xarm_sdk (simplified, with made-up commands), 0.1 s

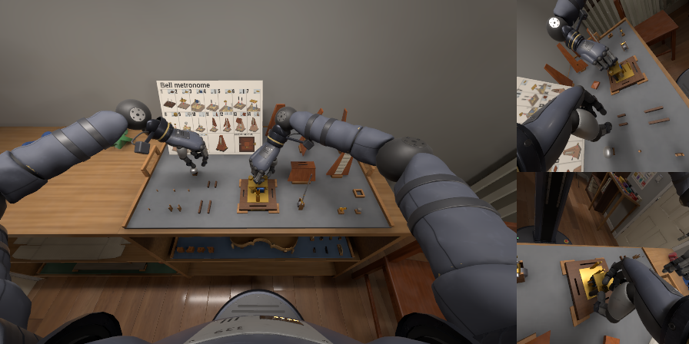R 522 -22 898, 0 1 -100, -71 71 1, 5, tips 18 32 107, 18 61 108, 6 43 74, -10 40 66, -22 39 60. L 534 203 966, 0 0 -100, -26 96 0, 7, tips 15 -31 124, 15 -63 125, 6 -44 74, -10 -40 66, -21 -39 60. Base. Head 0 50. Camera 128 0 1411, 64 0 -77, 0 -100 0
right.set_servo_cartesian([522.1, -22.1, 898.2, 179.6, 0.1, -135.1])
right.set_gripper_position(46)
right.move_thumb(17.9, 32.0, 106.7)
right.move_index(18.1, 61.4, 108.0)
right.move_middle(6.1, 43.2, 73.9)
right.move_ring(-10.2, 40.0, 66.0)
right.move_little(-21.6, 38.7, 59.7)
left.set_servo_cartesian([533.5, 202.9, 966.4, 180.0, 0.1, -164.8])
left.set_gripper_position(61)
left.move_thumb(14.9, -31.2, 124.5)
left.move_index(15.2, -62.7, 125.5)
left.move_middle(5.9, -43.5, 74.1)
left.move_ring(-9.8, -40.1, 65.7)
left.move_little(-21.3, -38.9, 59.7)
base.move(0.0, 0.0, 0.0)
head.move(0.1, 50.0)

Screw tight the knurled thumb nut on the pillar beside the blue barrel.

right.set_servo_cartesian([521.3, -20.1, 899.0, 179.9, -0.3, -114.6])
right.set_gripper_position(47)
right.move_thumb(17.9, 32.0, 105.7)
right.move_index(18.1, 60.4, 107.0)
right.move_middle(6.0, 43.3, 74.1)
right.move_ring(-10.3, 40.4, 65.3)
right.move_little(-20.7, 38.7, 59.8)
left.set_servo_cartesian([533.3, 203.1, 966.7, 180.0, 0.1, -164.8])
left.move_thumb(15.0, -31.5, 124.5)
left.move_index(15.7, -63.3, 125.6)
left.move_middle(5.7, -43.7, 74.2)
left.move_ring(-9.8, -40.0, 65.7)
left.move_little(-20.9, -39.5, 58.9)
head.move(0.2, 50.0)
